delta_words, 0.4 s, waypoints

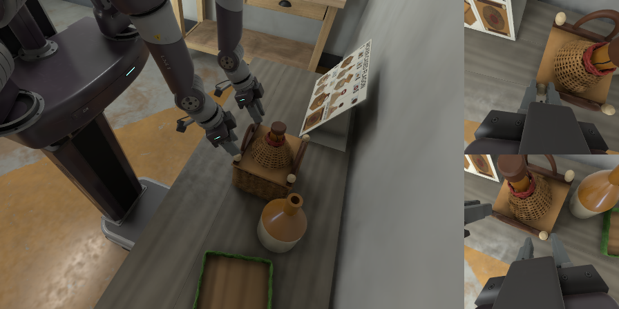R 27 541 437, 47 88 8, 15 1 -99, 38. L 114 573 590, 46 88 -13, -29 1 -96, 22. Base. Camera 766, 3 80 60, 100 -4 0

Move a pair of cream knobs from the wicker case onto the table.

R right 10 down 45 away 4 L right 0 tipaway 0 close 22 B500500500
